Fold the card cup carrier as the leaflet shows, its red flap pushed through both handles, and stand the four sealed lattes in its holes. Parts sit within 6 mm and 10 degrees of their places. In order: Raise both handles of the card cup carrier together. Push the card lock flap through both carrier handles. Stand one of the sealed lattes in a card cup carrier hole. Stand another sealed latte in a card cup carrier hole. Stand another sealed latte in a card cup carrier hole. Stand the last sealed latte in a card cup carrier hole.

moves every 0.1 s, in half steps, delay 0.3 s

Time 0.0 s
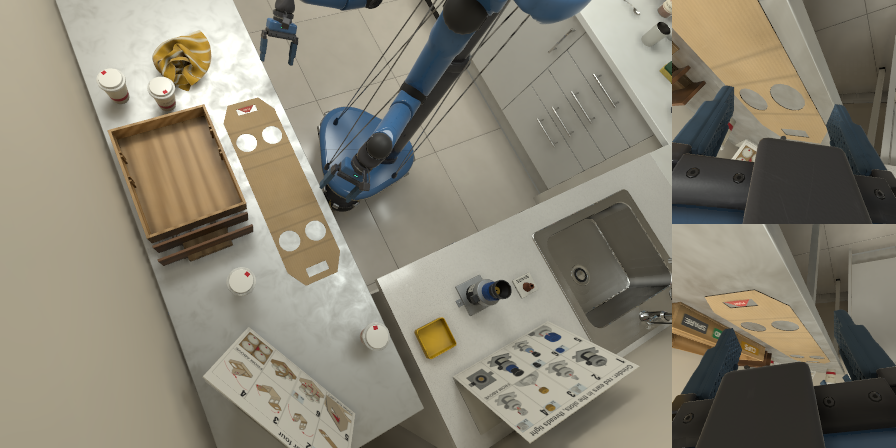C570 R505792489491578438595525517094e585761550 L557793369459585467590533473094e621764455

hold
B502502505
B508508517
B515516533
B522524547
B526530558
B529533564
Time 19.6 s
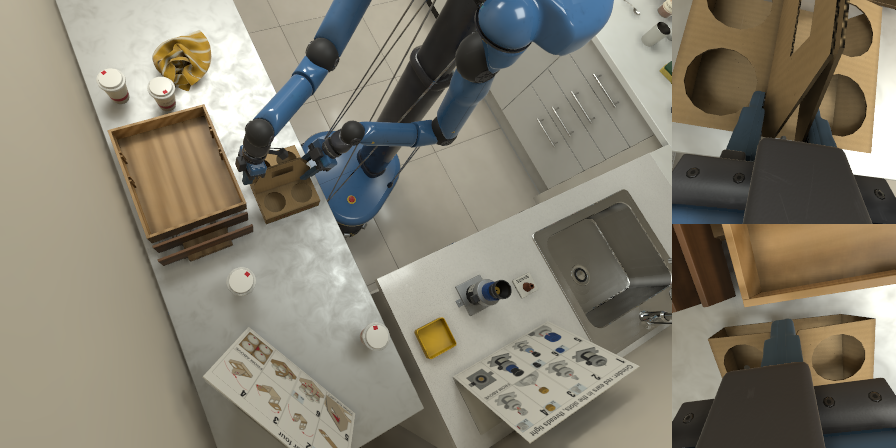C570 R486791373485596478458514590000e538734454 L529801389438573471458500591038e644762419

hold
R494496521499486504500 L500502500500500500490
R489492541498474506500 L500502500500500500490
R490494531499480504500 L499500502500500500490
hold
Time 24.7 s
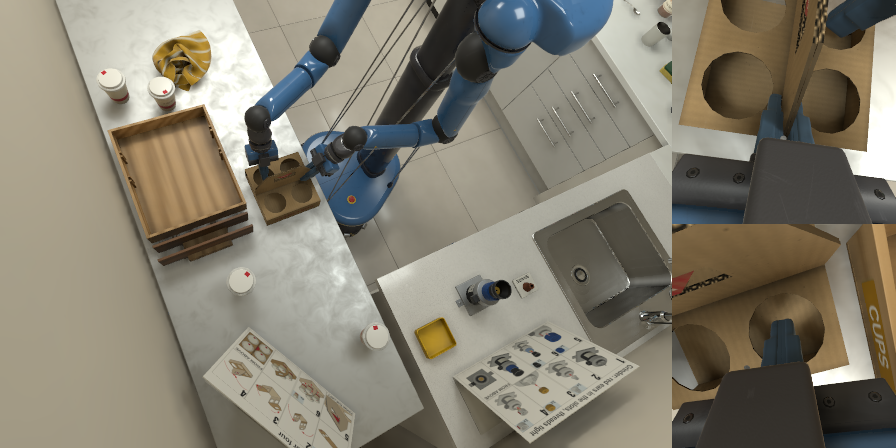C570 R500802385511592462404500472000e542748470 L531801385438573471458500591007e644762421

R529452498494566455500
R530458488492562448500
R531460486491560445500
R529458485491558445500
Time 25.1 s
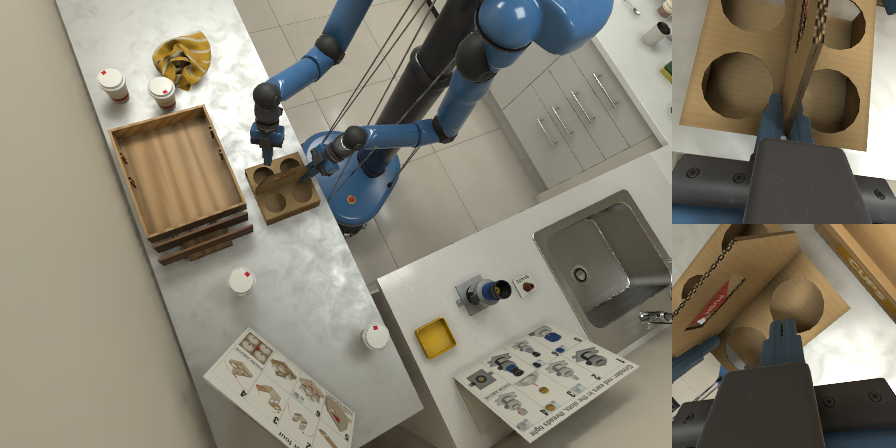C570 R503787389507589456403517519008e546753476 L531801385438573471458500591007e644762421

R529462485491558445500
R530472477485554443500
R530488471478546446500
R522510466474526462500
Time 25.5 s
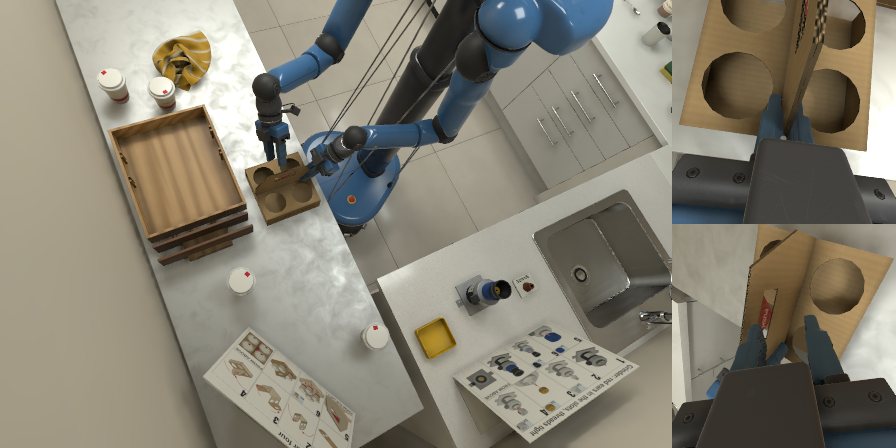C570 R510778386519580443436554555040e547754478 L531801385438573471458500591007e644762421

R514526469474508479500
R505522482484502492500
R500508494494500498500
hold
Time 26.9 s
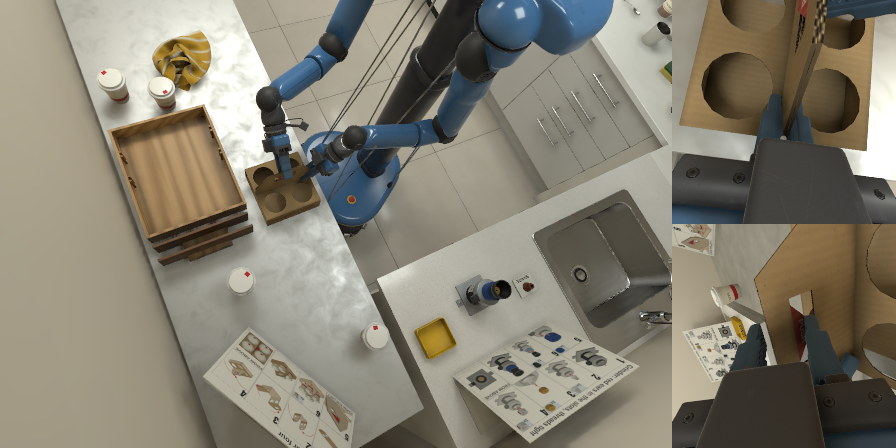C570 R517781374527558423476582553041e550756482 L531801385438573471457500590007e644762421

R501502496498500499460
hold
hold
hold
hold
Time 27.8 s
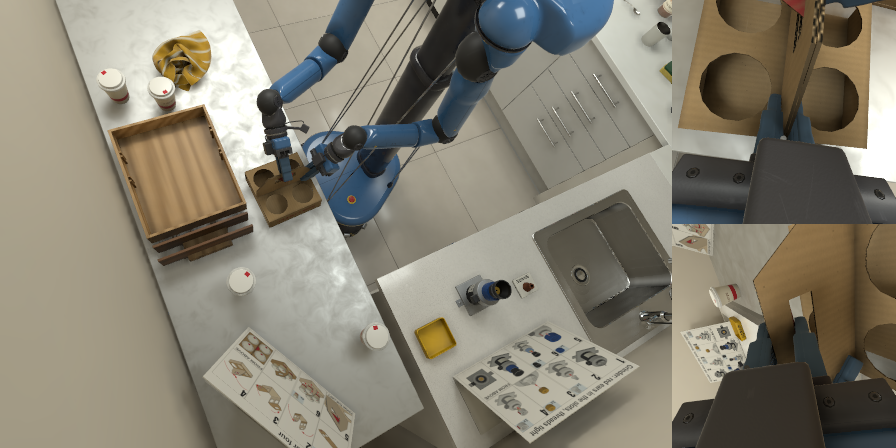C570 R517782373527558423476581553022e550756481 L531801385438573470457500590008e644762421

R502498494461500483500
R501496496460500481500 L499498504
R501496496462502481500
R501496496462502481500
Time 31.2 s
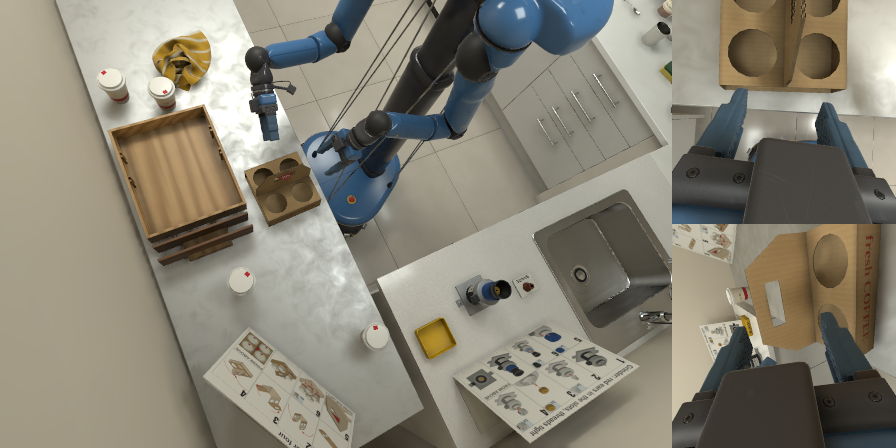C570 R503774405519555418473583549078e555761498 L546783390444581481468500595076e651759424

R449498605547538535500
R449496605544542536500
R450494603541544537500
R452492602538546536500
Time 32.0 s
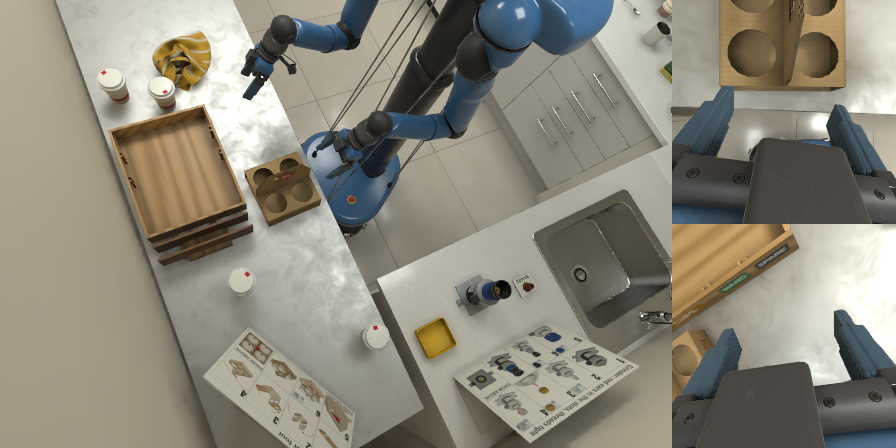C570 R480774451451585482492516598094e564764504 L546782390444581481469500595094e652759425

R494498517506510507500
hold
hold
R499498497 L500498500
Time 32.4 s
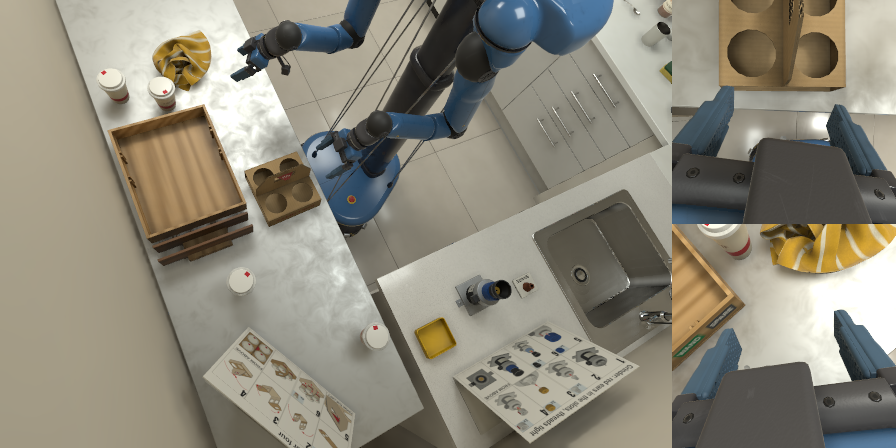C570 R474772467434575509515501599094e567764506 L546782390444581481469500595094e652759425

R501490498e500490500 L500490500e499492502
R500480500e502478501 L500478500e499478502
R500476500e502474501 L500474500e499474502
R500482500e502482501 L500484500e499482502
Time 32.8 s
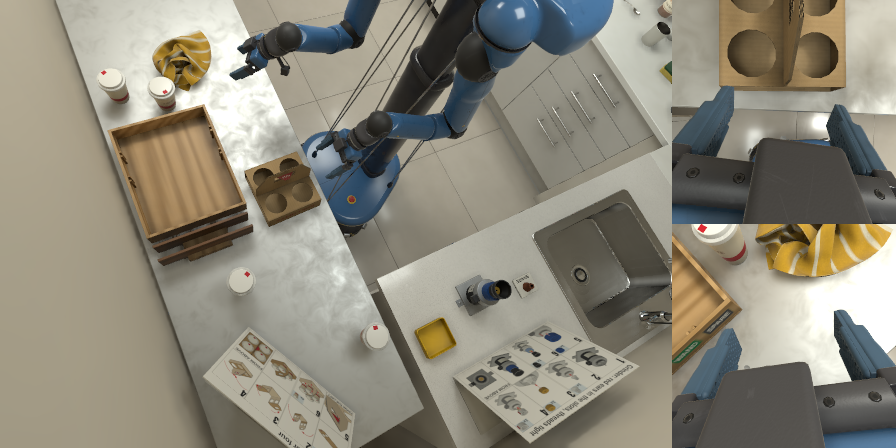C570 R473772467434574511516500599094e567764506 L546782390444581481469500595094e652759424

hold
hold
R500500500
L500498500
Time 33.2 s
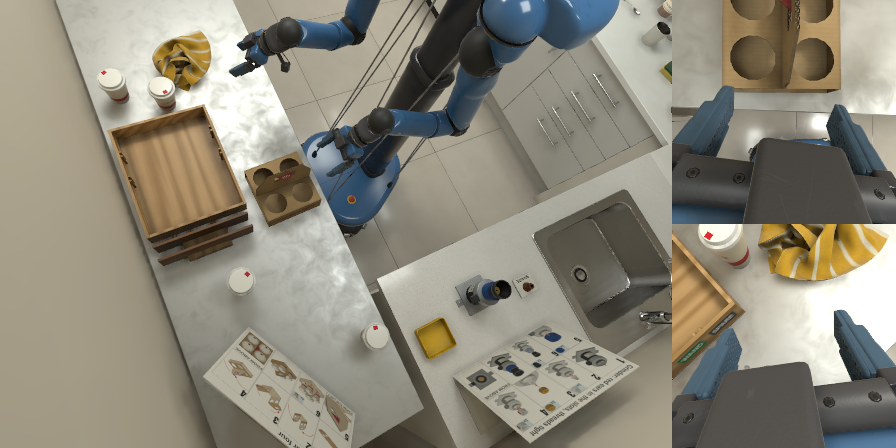C570 R473767467434574511516500599094e567759506 L546778390444581481469500595094e651755425

hold
B501500504
B506503516
B514507532
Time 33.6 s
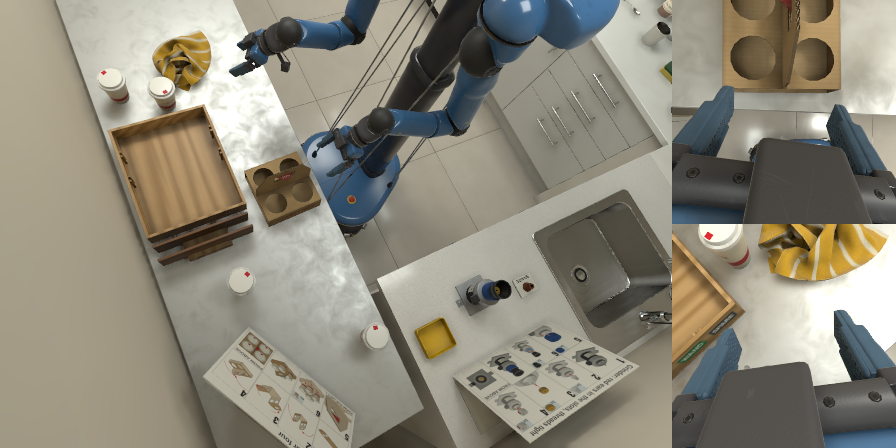C570 R473767467434574511516500599094e567759506 L546778390444581481469500595094e651755425

B520511546
B525513557
B528515564
B528515567
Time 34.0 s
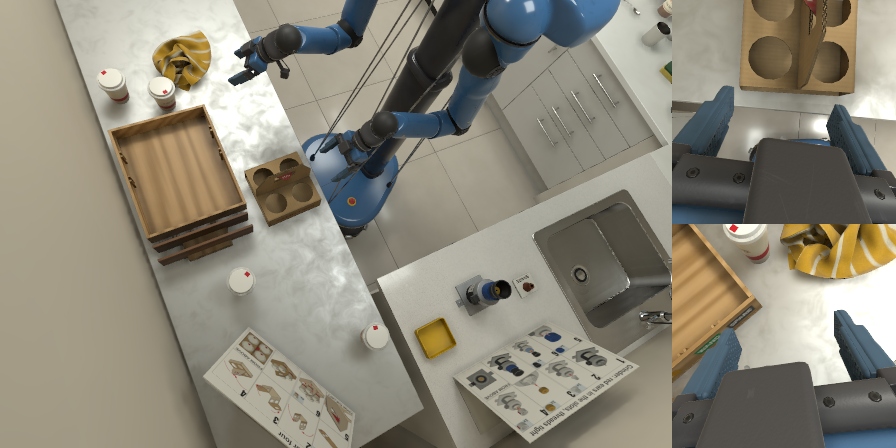C570 R472767455433574506509501600094e564759501 L550777383445581477462501593094e652755424

B526515564
B523513557
B519510545
B513506531
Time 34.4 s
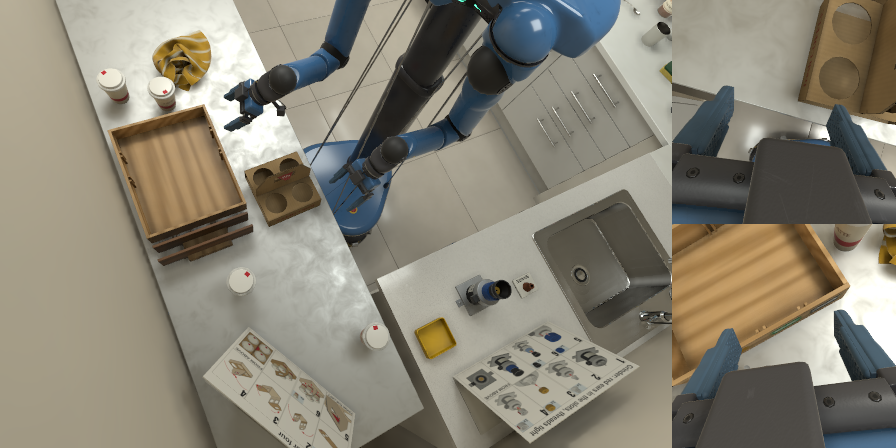C570 R470768413434575493490500599094e552759479 L561778358451581468445500584094e654755420

B506503515
hold
hold
hold
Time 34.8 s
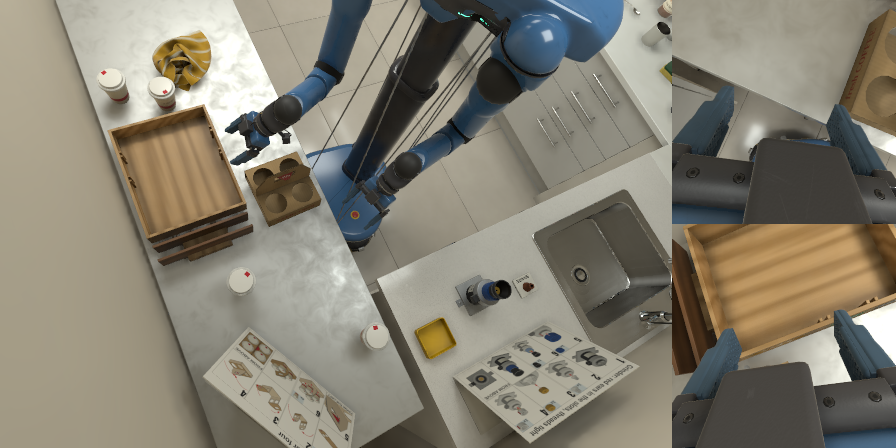C570 R475767389435574485478500598094e547759462 L571778346455581462435500576094e655755418

hold
hold
hold
hold
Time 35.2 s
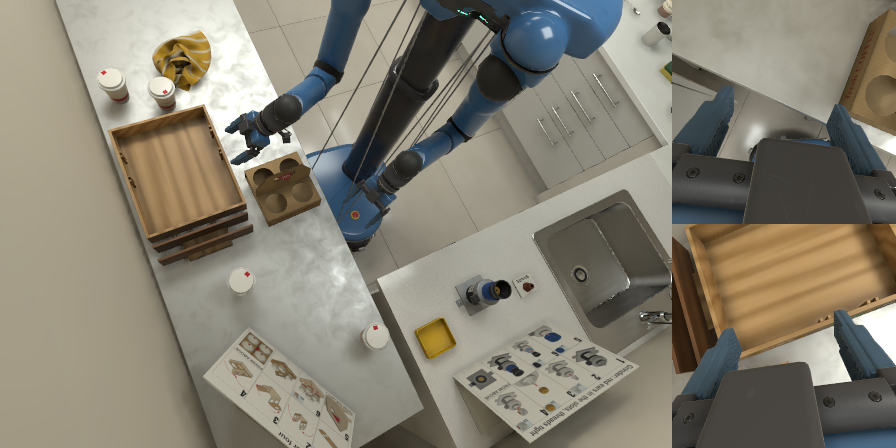C570 R475767390435574485478500597094e547759461 L571778347455581461435501576094e656755418

hold
hold
R479502516500504500500 L477500487
R454508531501506498500 L451504471501502498500
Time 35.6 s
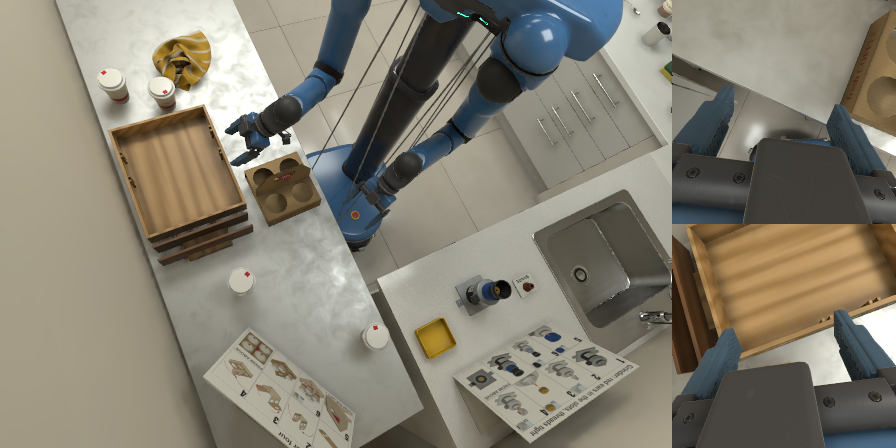C570 R475767389435574485478500597094e547759461 L571778346455581462435500576094e656755418

R432512543500508496500 L429504456501504498500
R418514552500512494500 L413502447503504499500
R412512556500512496500 L407500445503504497500
R413510559500512496500 L407500445501504496500
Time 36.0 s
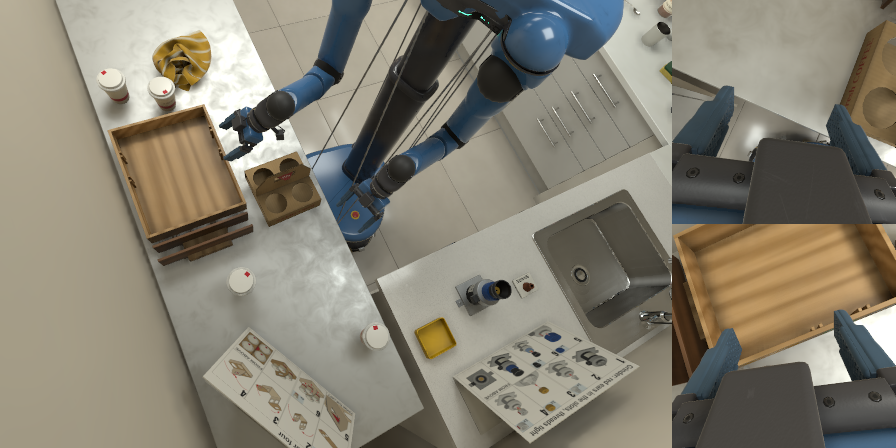C570 R468768394435575487481500598094e546759461 L564778342455581462436501577094e650757413

R414510561501512496500 L409498446501504498500
R415510560501512496500 L411498447501504498500
R415508560500512496500 L412498445503504499500
R413508559500512496500 L410500444503504499500
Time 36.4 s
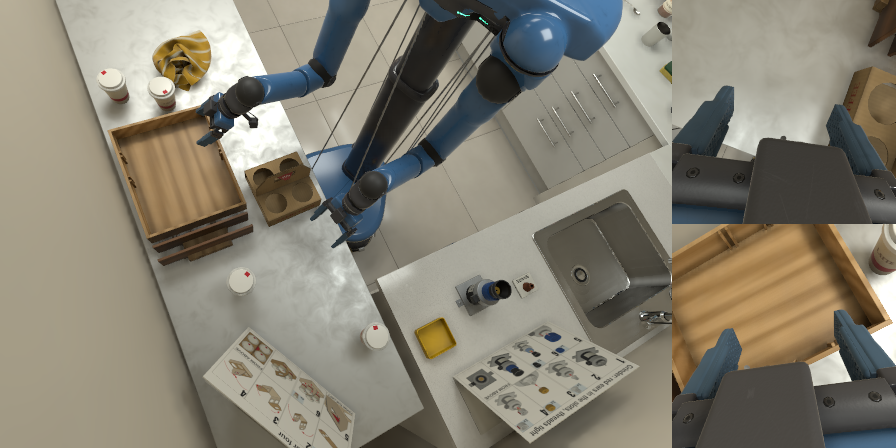C570 R449771407438578493490501599094e541759459 L543779330456583465438501579094e631760397

R413510559501514496500 L410500444501504498500
R414512557501514496500 L409500446501506498500
R414510557500512496500 L409500446
R415508560500512496500 L411504447503504499500
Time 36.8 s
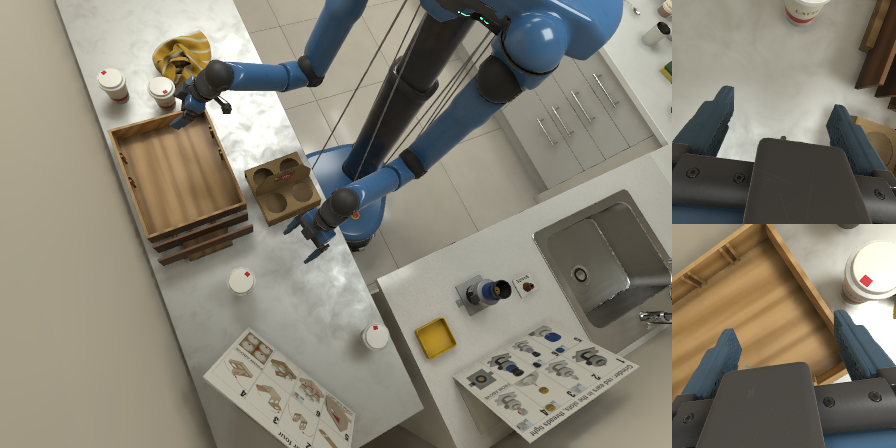C570 R429773420440580498499501600094e531757457 L523779318456584468441500581094e612756383

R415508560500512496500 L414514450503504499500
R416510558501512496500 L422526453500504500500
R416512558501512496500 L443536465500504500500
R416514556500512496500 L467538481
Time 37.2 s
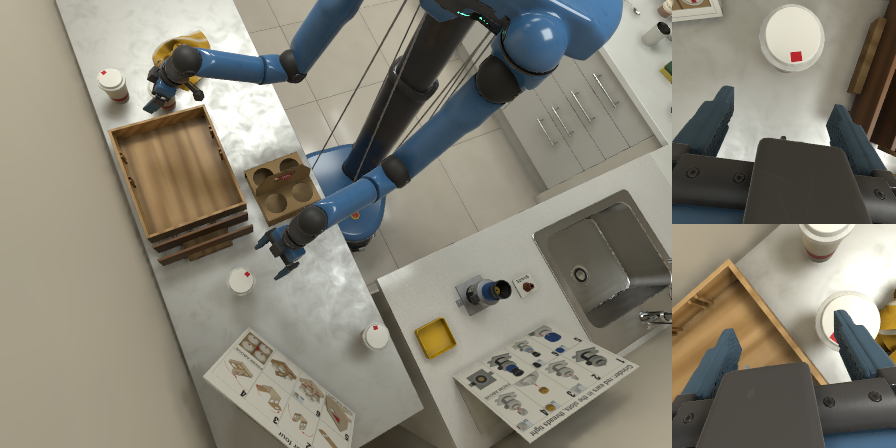C570 R410776434443582504509501600094e517753456 L503780305457585471444500583094e594746371

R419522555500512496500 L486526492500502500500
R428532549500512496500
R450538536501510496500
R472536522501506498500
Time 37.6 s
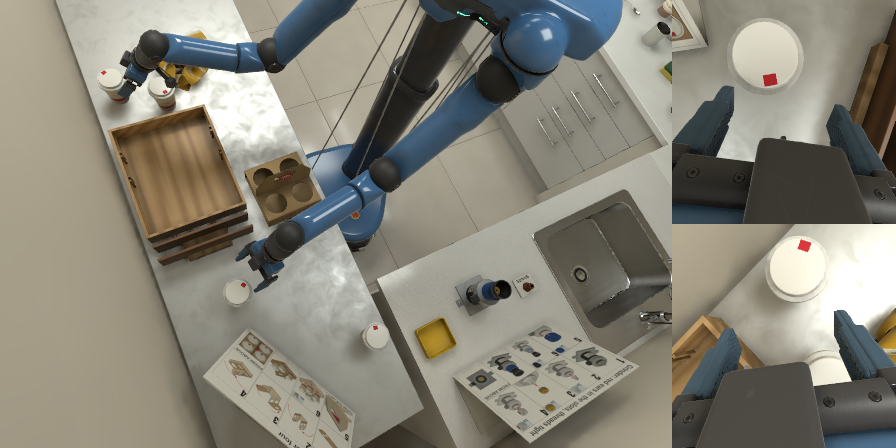C570 R391780446447584509518501598094e502745457 L492787299457586472446500584094e582735362

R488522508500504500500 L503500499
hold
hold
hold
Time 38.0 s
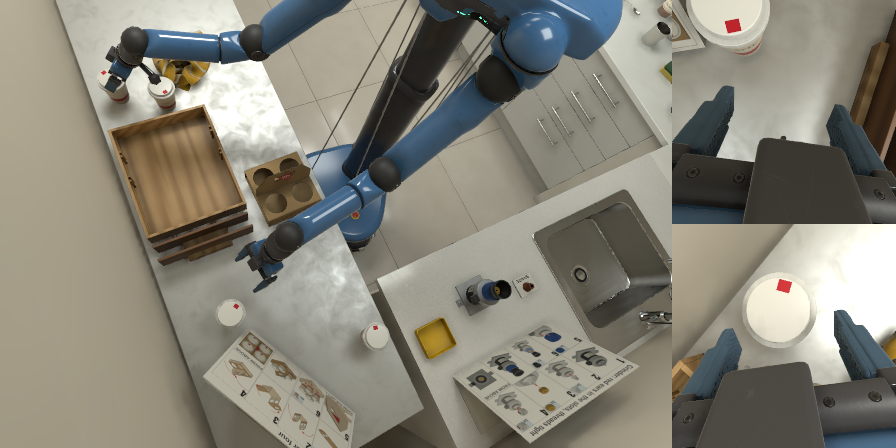C570 R381788454450586513525500597094e490736459 L492788299457586472446500584094e582734362

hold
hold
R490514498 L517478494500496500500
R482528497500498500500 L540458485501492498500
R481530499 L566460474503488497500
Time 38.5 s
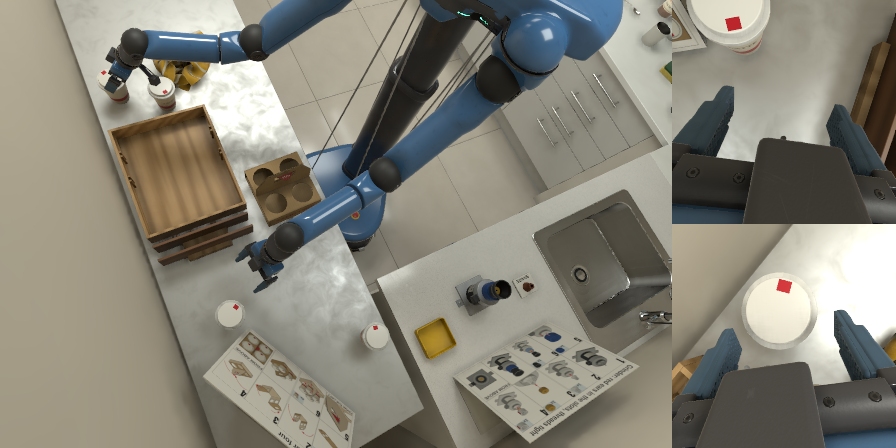C570 R381788454450586513525500597094e489736458 L492788299457586472446500584094e582734362

R484526502 L589472463503486497500
R486524503 L604484458503484499500
R488522504500500500486 L606494459503484499500
R493512502 L606500459503486497500
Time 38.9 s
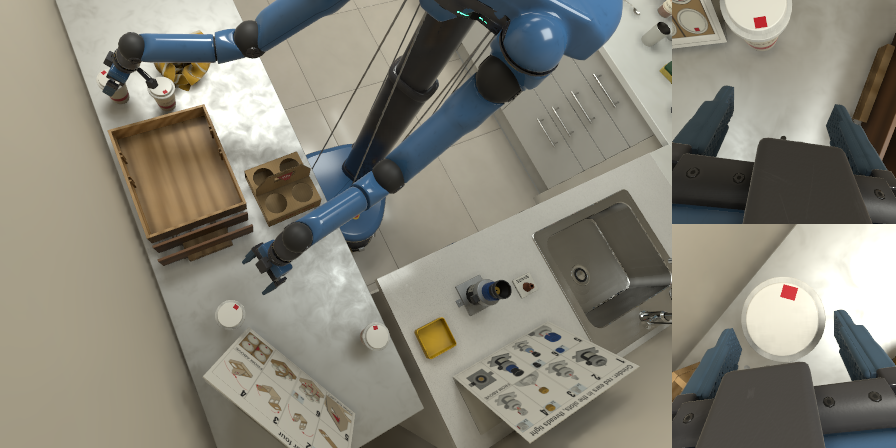C570 R378793453450586513524500597094e486732458 L500781296459586471442500581094e587738362

L606502459503486497500
L606502459501484496500
L606500459501484496500
L604500458503486497500
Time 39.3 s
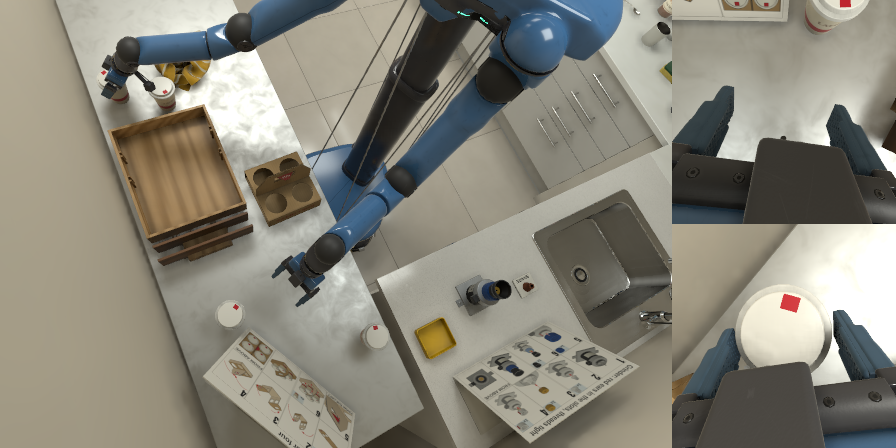C570 R375797454450586513524500597086e481727458 L523779287464588468433499574094e598744362

R502500501500500500496 L604500458503486497500
L604500458501484496500
L605502461501484496500
L605500461503486497500
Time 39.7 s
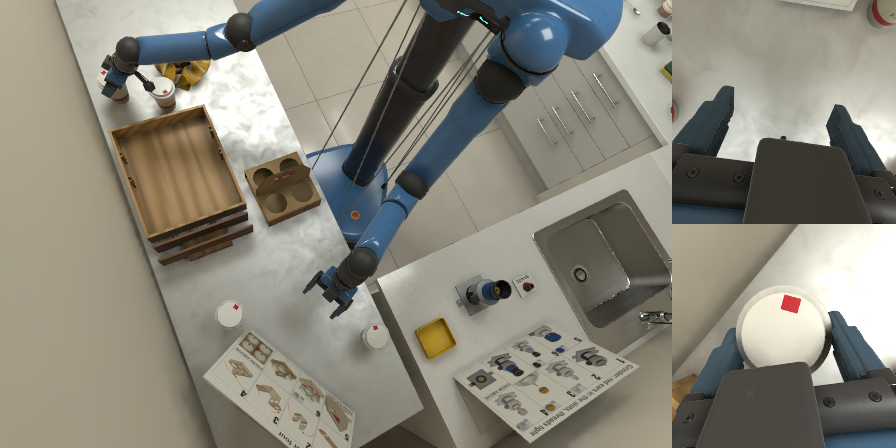C570 R375797454450586513524500597084e481727458 L546779277469589466425499566094e608748361

L603502460503486497500
L601512460503484497500
L595522464501484496500
L570530473501488498500
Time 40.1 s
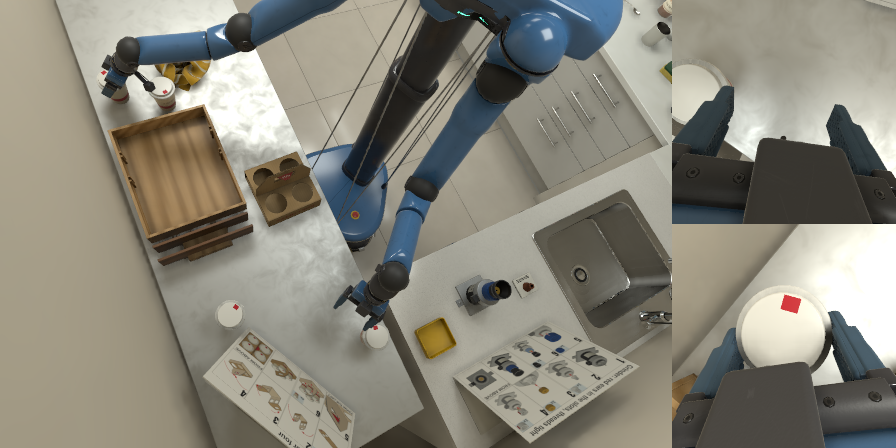C570 R375797454450586513524500597084e481727458 L569780268475590465418499557094e615749359

L544536485501492498500
L520522493
L505506498
L500498500500498500500
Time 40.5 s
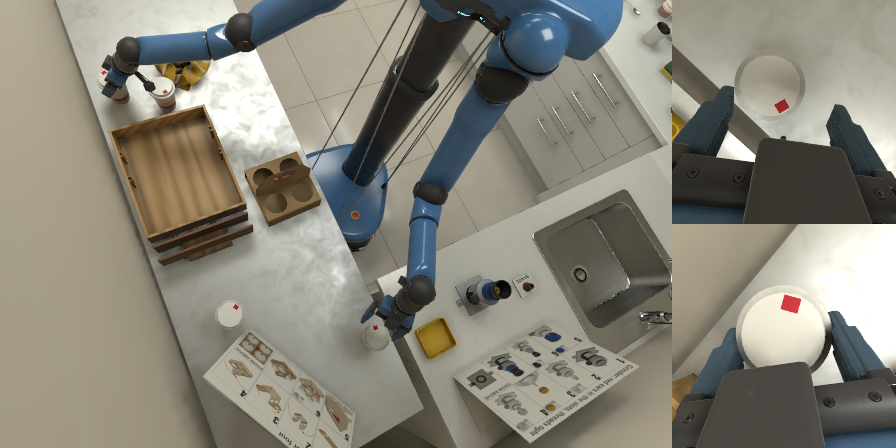C570 R375797454450586513524500597084e481727458 L589784260480591464412500548094e621748357

hold
hold
hold
hold
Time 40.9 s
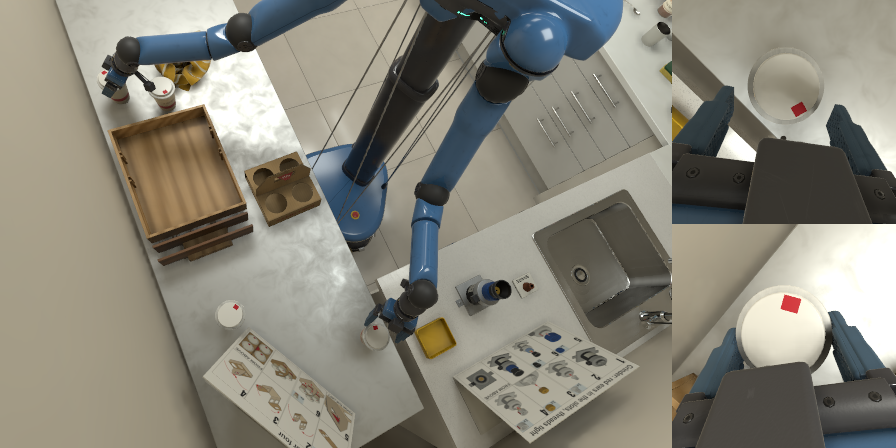C570 R375797454450586513524500597084e481727458 L592787259481591464411500546094e622749357

L498500499
hold
hold
L500498500
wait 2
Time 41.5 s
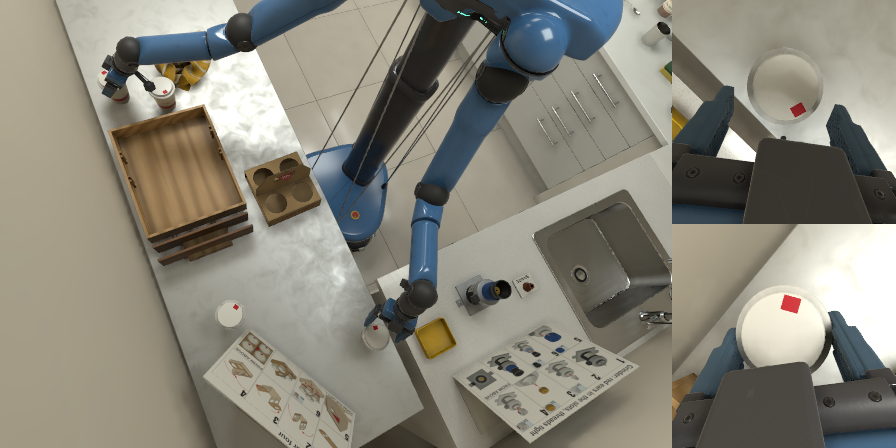C570 R375797454450586513524500597084e481727458 L591787259481591464411500545094e622748356

L498514495
L493530491
L492534488
L494530489
L495526490
L497522492
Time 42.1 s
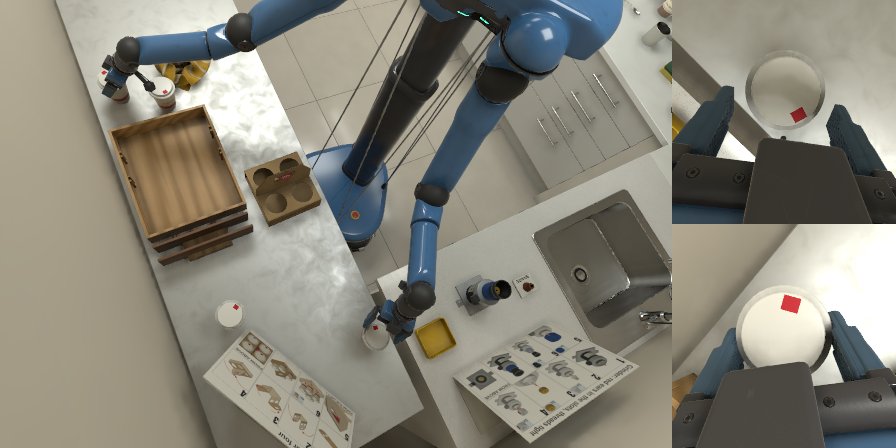C570 R375797454450586513524500597084e481727458 L591790258481591464411500546094e622748356

L498514495
hold
hold
L499498502500500500486
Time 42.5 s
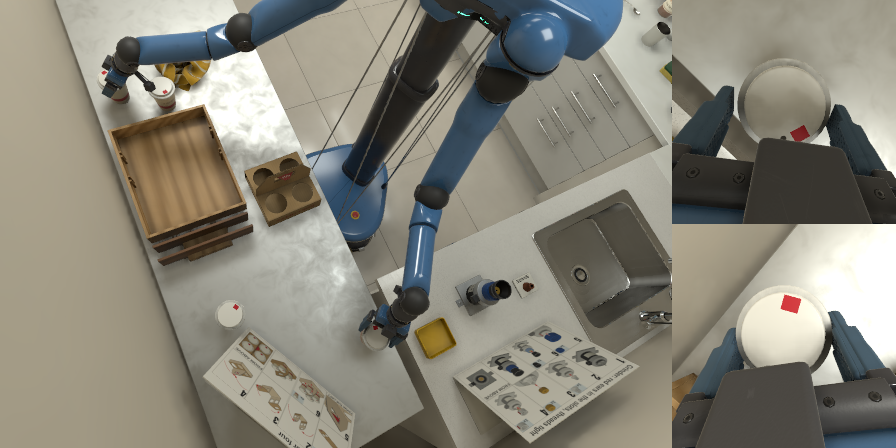C570 R375797454450586513524500597084e481727458 L589797256481591464411500546094e621747354

hold
hold
hold
hold
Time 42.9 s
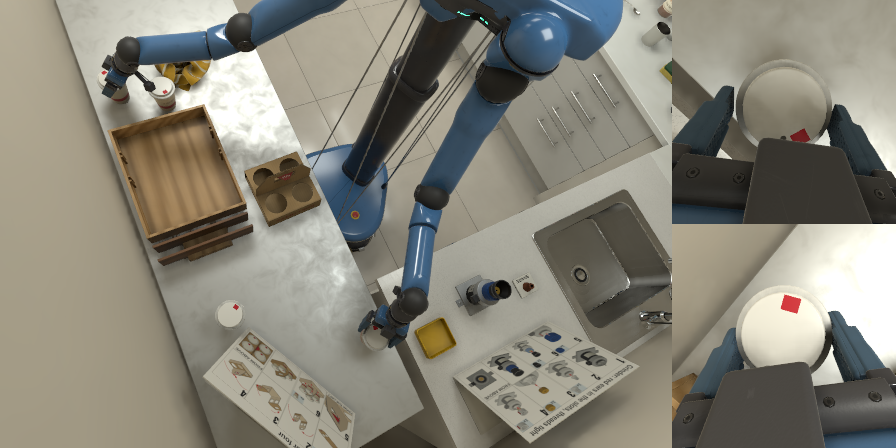C570 R375797454450586513524500597084e481727458 L589797256481591464411500546094e621747354

hold
hold
L500500500500500500495
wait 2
R501472498500498500500 L500474500500504500500
R503442497500492500500 L497446503497508501500
R510414491500480500500 L491424507494518504500
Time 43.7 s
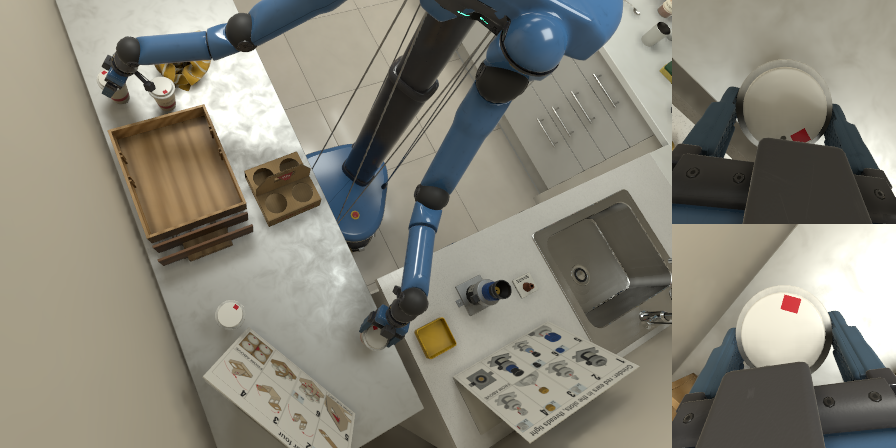C570 R375797454450586513524500597084e481727458 L589797256481591464411500546083e621747354

R522400487500470500500 L487416517492530505500
R535404481500464500500 L483416521491534507500
R546420475500462500500 L477424526493534508500
R559442463500462500500 L470438533493536506500
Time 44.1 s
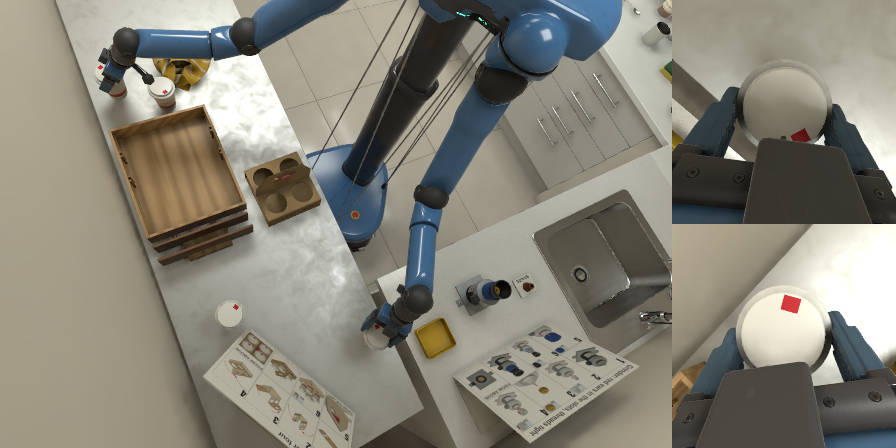C570 R376787453450586509517500599084e485732459 L588788256478590464415500552083e621747354

R573462455500464500500 L463452541496536505500
R584482449500464500500 L455468551497536503500
R594494446500462500500 L450480562497538501500
R598498445500462500500 L447488572499538502500
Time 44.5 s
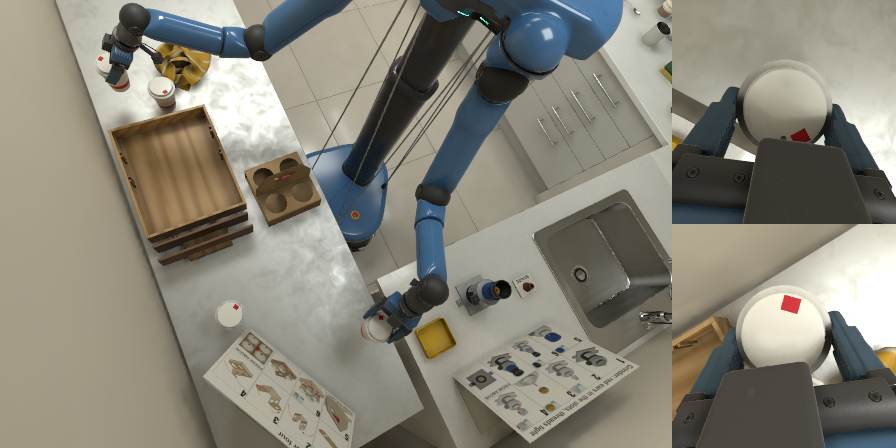C570 R386769447449586494489500599084e493739460 L583771262464587466431500573083e622748355

R598498445498462499500 L444494575501536503500
R599498444498462499500 L444498575500536500500
R599498444500464500500 L442498574500536500500
R599498444500464500500 L441498576502536501500
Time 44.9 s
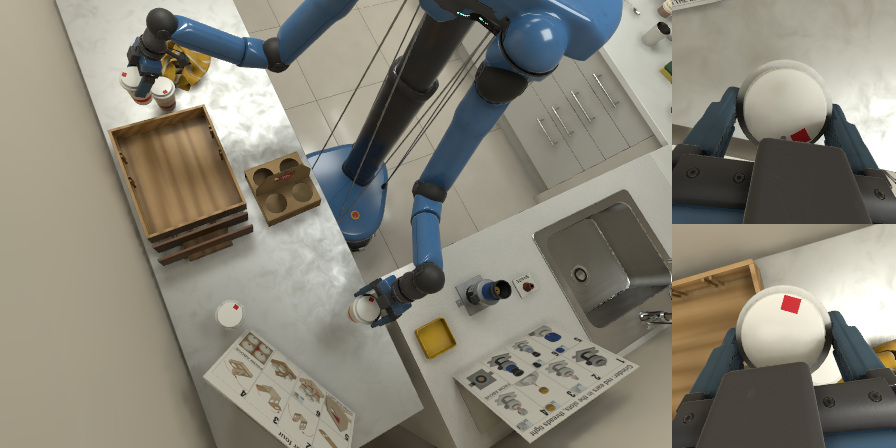C570 R406767435453586481462499592084e506748460 L572766275455586476454500589083e621749359

R601498444500462500500 L444500575502538501500
R601498444498462499500 L445498575499538502500
R600498446498464499500 L445496575499536502500
R600498446500464500500 L445496575500536500500
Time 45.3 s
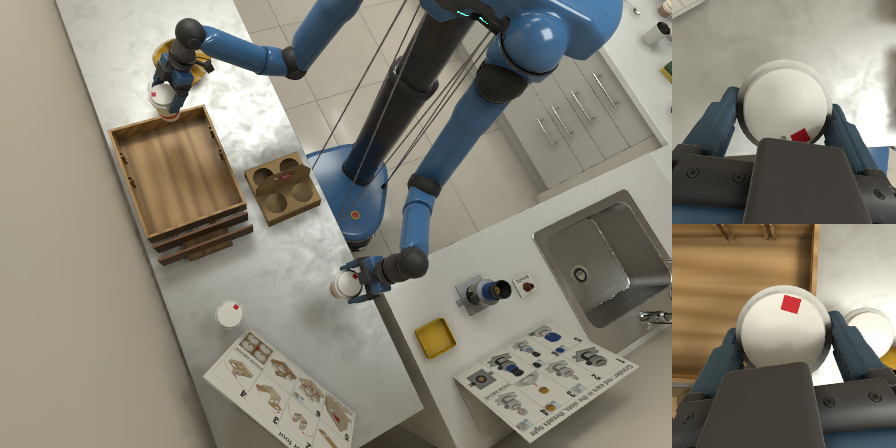C570 R427767422460586469438500579084e519754460 L559766292450586490480500598083e618751364

R602498445500462500500 L445498575500536500500
R602500445498462499500 L445498575502536501500
R600500446498462499500 L447498576502536501500
R600498446500462500500 L446498574499536502500
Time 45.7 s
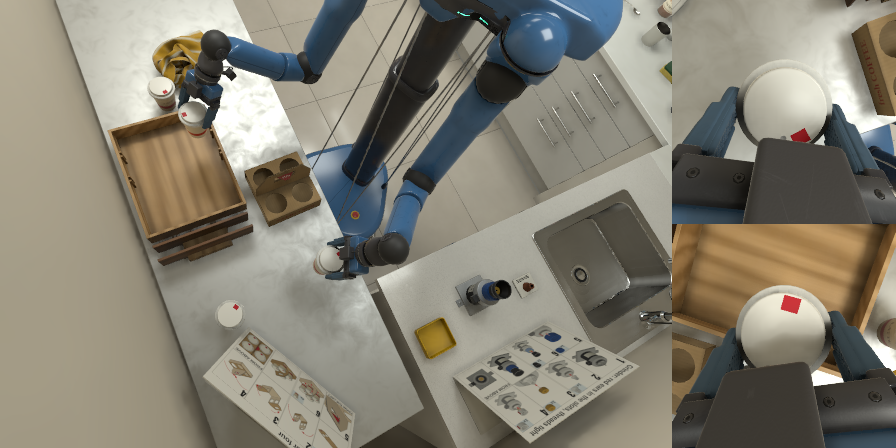C570 R449767410470586459419500559084e531757460 L547766309449586504509500600083e614752367

R602498447500464500500 L446498574500536500500
R601502449498462499500 L448498574502536501500
R598510450499462497500 L448496574501536503500
R588530455500462500500 L448498574500536500500
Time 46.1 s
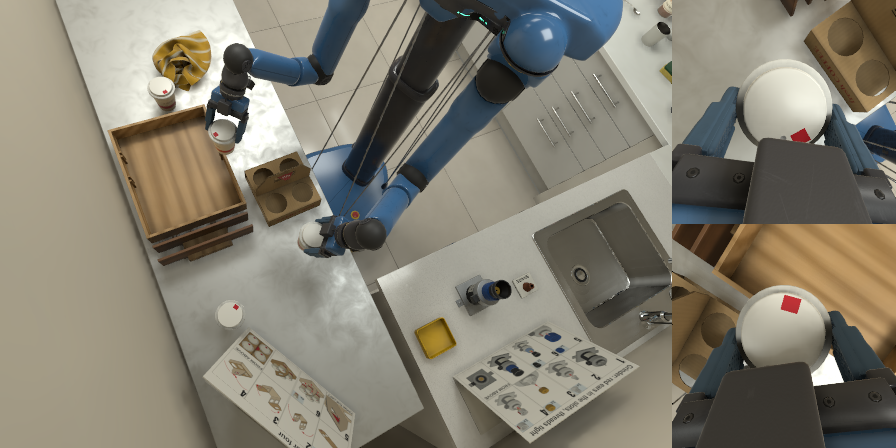C570 R471767398483586452406499533084e540759462 L535766326452586518536500593083e609751370

R574548464500466500500 L449502571498536499500
R547552477498476499500 L453508568498536499500
R522548487498488499500 L457516563495534496500
R508528495 L465530551490532492500
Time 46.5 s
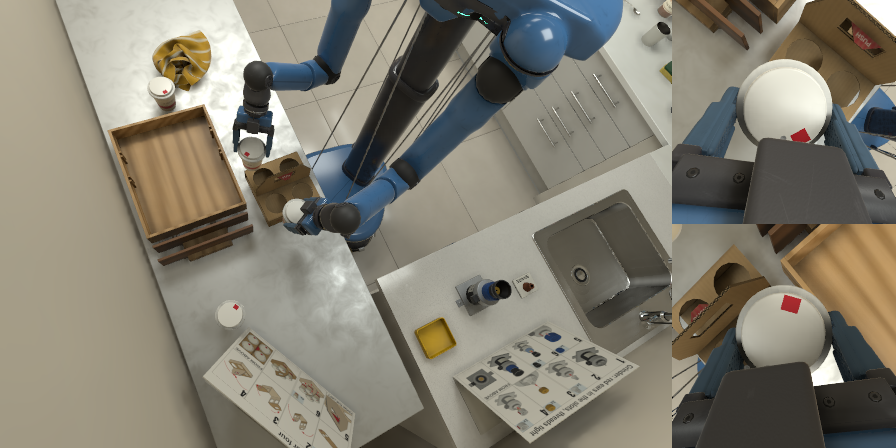C570 R492771387497586449400499506084e546759464 L523767342459586531561500580083e602750372

R502508501 L474544539488528491500
L486548525490518494500
L495544513495508496500
L499524504498502499500
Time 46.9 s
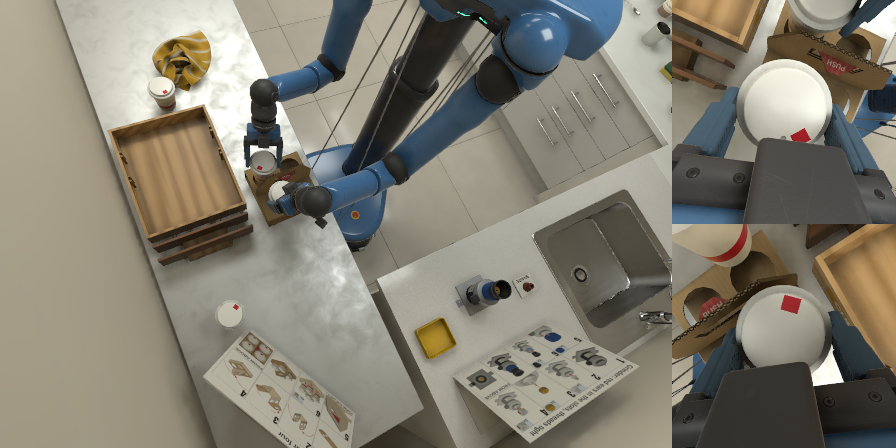C570 R499781383503586449400500494084e549760467 L513771356472589537580500561083e593747374

L502504501
L502498501
hold
R502500501 L499502502
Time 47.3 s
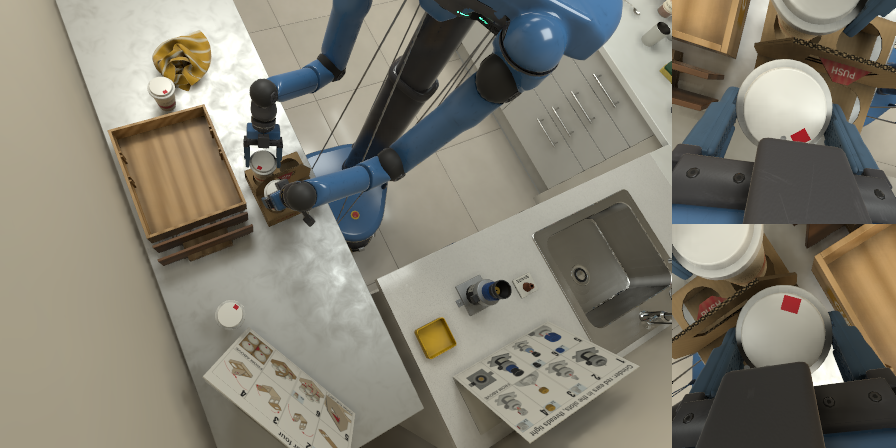C570 R499781383503586449400500494084e549760467 L511780359478591535585500553083e592746376

R503516499 L499516502
R501534496 L501532503
R503542497 L501542503
R503544497 L501544503
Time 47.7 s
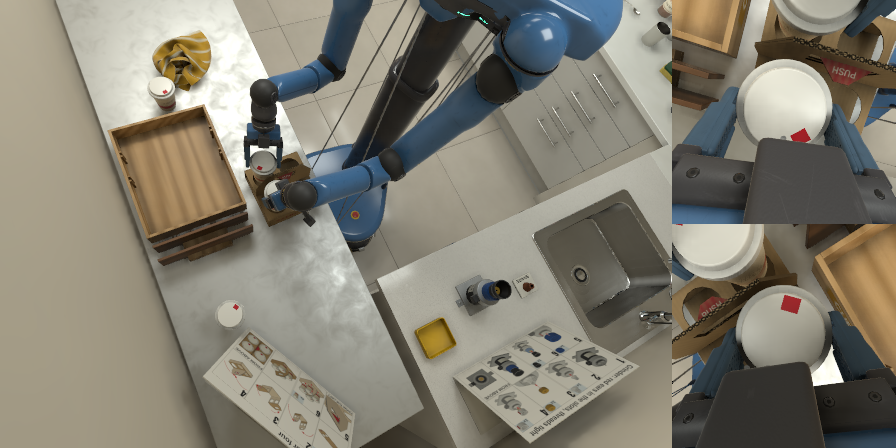C570 R499781383503586449400500494084e549760467 L511781360478591534585500553083e592747376

R503540499 L499540504
R503534499 L499534502
R502528501 L502528501
R502524501500500500514 L502522501500500500514
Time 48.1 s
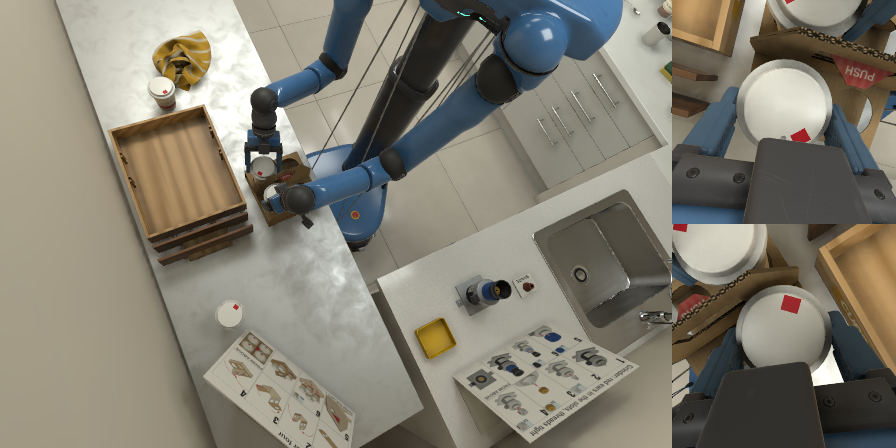C570 R499790382503586449400500494084e551760468 L511790360478591535585500553083e593748377

R502514501500500500506 L500512500500500500505
hold
hold
L500502500
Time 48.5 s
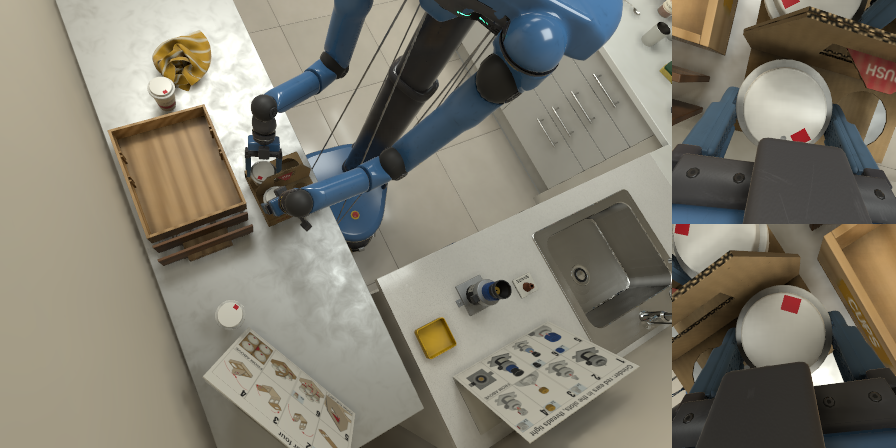C570 R499797382503586449400500494084e552760469 L511797360478591534585500553083e594748378

hold
hold
hold
hold
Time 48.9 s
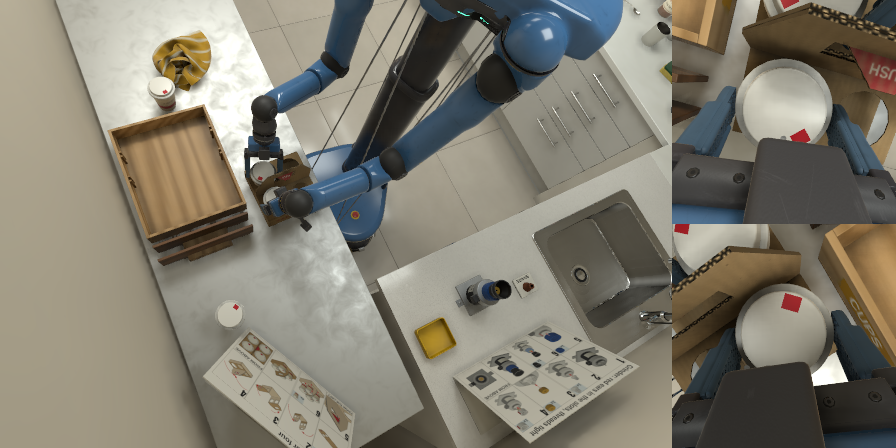C570 R499798382503586449400500494090e552760470 L511797360478591534585500553088e594748378

hold
R499476502 L500478500
R497452503500502500505 L501454496500498500505
R488442504500520500500 L506440483500484500500
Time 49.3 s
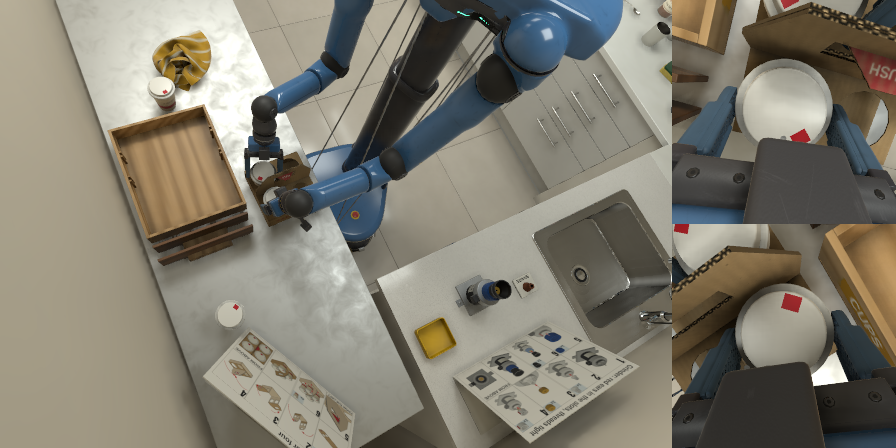C570 R499798382503586449400500494090e552760470 L511797360478591534585500553088e594748378

R481442505501540498500 L514436469500466500500
R471452508501556498500 L523450451499450502500
R462464511503564499500 L530470434501440503500
R456476513503568497500 L534484423501436503500
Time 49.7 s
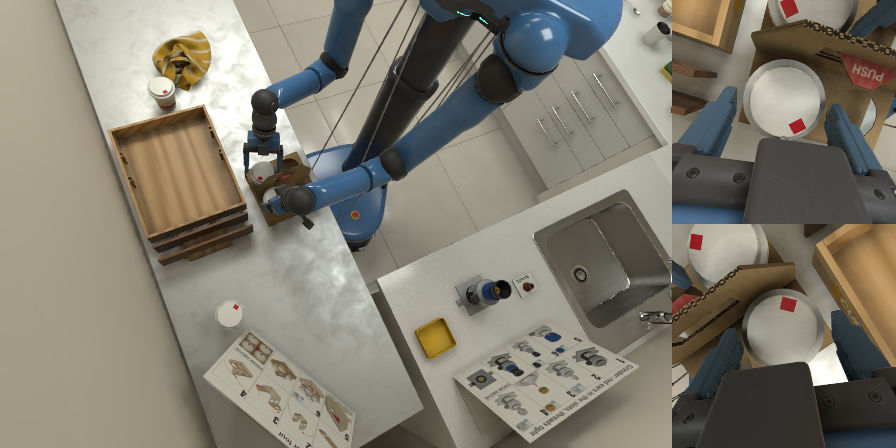C570 R498789383500586449400500501090e551760469 L511789359476591533582500558088e594748377

R449486515501568496500 L535492415499434502500
R446494518501568498500 L537498414499434502500
R445496520503568499500 L539500416499434502500
R445498522503568499500 L540500417499434502500
